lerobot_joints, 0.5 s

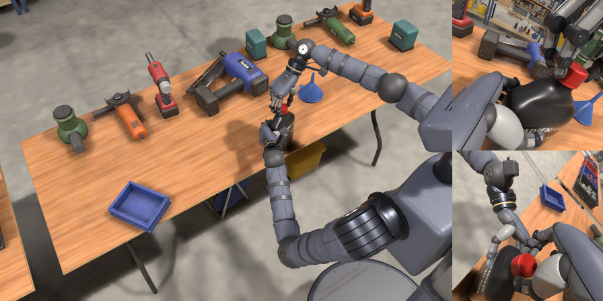R joints 84 1 -65 33 101 -85 -70, 648 19 955, 1 0 -100, -16 99 0, 37, tips 15 22 124, 24 72 126, 6 75 125, -10 40 66, -21 39 60. L joints 22 13 -24 92 31 -37 61, 645 33 856, 30 -85 -44, -95 -31 -5, 51, tips 16 -15 124, 21 -81 125, 4 -81 125, -13 -80 122, -28 -78 109. Torso joints 640. Camera -163 666 1992, 56 -28 -78, -51 -86 -6
{"right_j1.pos": 84.3, "right_j2.pos": 1.0, "right_j3.pos": -65.3, "right_j4.pos": 32.5, "right_j5.pos": 100.7, "right_j6.pos": -85.0, "right_j7.pos": -70.0, "right_grip.pos": 38, "right_thumb_x.pos": 15.0, "right_thumb_y.pos": 21.7, "right_thumb_z.pos": 124.2, "right_index_x.pos": 23.8, "right_index_y.pos": 71.7, "right_index_z.pos": 126.0, "right_middle_x.pos": 6.5, "right_middle_y.pos": 75.1, "right_middle_z.pos": 125.4, "right_ring_x.pos": -9.9, "right_ring_y.pos": 40.1, "right_ring_z.pos": 66.0, "right_little_x.pos": -21.4, "right_little_y.pos": 38.7, "right_little_z.pos": 59.8, "left_j1.pos": 22.3, "left_j2.pos": 13.0, "left_j3.pos": -23.6, "left_j4.pos": 92.3, "left_j5.pos": 31.2, "left_j6.pos": -36.8, "left_j7.pos": 60.9, "left_grip.pos": 53, "left_thumb_x.pos": 15.5, "left_thumb_y.pos": -14.6, "left_thumb_z.pos": 124.2, "left_index_x.pos": 20.6, "left_index_y.pos": -80.7, "left_index_z.pos": 125.1, "left_middle_x.pos": 4.0, "left_middle_y.pos": -80.7, "left_middle_z.pos": 124.9, "left_ring_x.pos": -12.7, "left_ring_y.pos": -80.3, "left_ring_z.pos": 121.5, "left_little_x.pos": -27.6, "left_little_y.pos": -77.9, "left_little_z.pos": 108.9, "t1.pos": 639.5}

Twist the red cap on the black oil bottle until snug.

{"right_j1.pos": 82.0, "right_j2.pos": 15.3, "right_j3.pos": -73.4, "right_j4.pos": 65.7, "right_j5.pos": 84.9, "right_j6.pos": -64.0, "right_j7.pos": -13.7, "right_grip.pos": 18, "right_thumb_x.pos": 17.0, "right_thumb_y.pos": 42.9, "right_thumb_z.pos": 118.8, "right_index_x.pos": 22.5, "right_index_y.pos": 58.4, "right_index_z.pos": 123.1, "right_middle_x.pos": 5.6, "right_middle_y.pos": 63.4, "right_middle_z.pos": 122.4, "right_ring_x.pos": -9.8, "right_ring_y.pos": 40.1, "right_ring_z.pos": 61.4, "right_little_x.pos": -20.2, "right_little_y.pos": 39.6, "right_little_z.pos": 55.1, "left_j1.pos": 22.3, "left_j2.pos": 13.1, "left_j3.pos": -23.6, "left_j4.pos": 92.2, "left_j5.pos": 31.3, "left_j6.pos": -36.7, "left_j7.pos": 60.9, "left_grip.pos": 38, "left_thumb_x.pos": 15.6, "left_thumb_y.pos": -36.8, "left_thumb_z.pos": 120.2, "left_index_x.pos": 20.3, "left_index_y.pos": -67.2, "left_index_z.pos": 123.4, "left_middle_x.pos": 4.2, "left_middle_y.pos": -75.2, "left_middle_z.pos": 123.9, "left_ring_x.pos": -12.4, "left_ring_y.pos": -77.2, "left_ring_z.pos": 120.7, "left_little_x.pos": -27.6, "left_little_y.pos": -77.7, "left_little_z.pos": 108.9, "t1.pos": 639.7}
